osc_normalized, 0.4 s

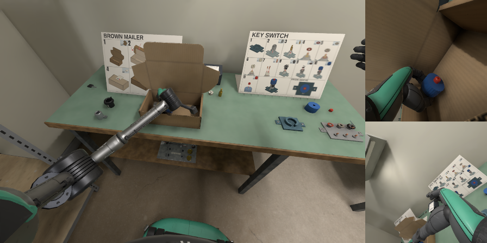R 476 -334 1172, 33 94 -3, 94 -33 -3, 96, tips 15 -12 123, 21 106 124, 4 106 125, -13 107 122, -28 104 102. L 611 187 833, 13 47 -88, -99 1 -14, 29, tips 15 -24 124, 23 -67 125, 6 -69 124, -10 -43 56, -22 -42 51. Base. Head 9 43. Camera 127 12 1310, 64 11 -76, 15 -99 -2

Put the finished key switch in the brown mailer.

[0.000, 0.000, 0.000, 0.000, 0.000, 0.000, -1.00, 0.000, 0.000, 0.000, 0.000, 0.000, 0.000, 0.000, 0.000, 0.000, 0.000, 0.000, 0.000, 0.000, 0.000, 0.000, -0.003, 0.002, -0.005, 0.000, 0.000, 0.000, 0.35, -0.003, 0.137, 0.037, 0.004, -0.058, 0.012, 0.007, -0.089, 0.027, 0.000, 0.000, 0.000, 0.000, 0.000, 0.000, 0.000, 0.000, 0.000, 0.000, 0.000]
